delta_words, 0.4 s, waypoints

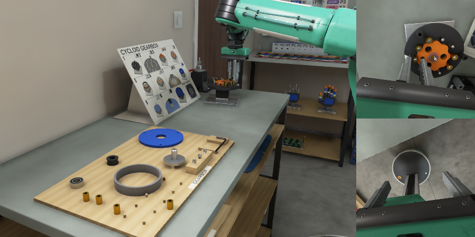R 500 25 1221, -1 100 -1, 62 1 78, 110. L 243 282 1360, 0 100 0, -87 0 50, 19. Base. Camera 403, 0 33 94, 100 0 0

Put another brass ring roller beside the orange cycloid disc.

R near 1 L left 43 up 11 near 133 ccw 1 open 5 B500500500
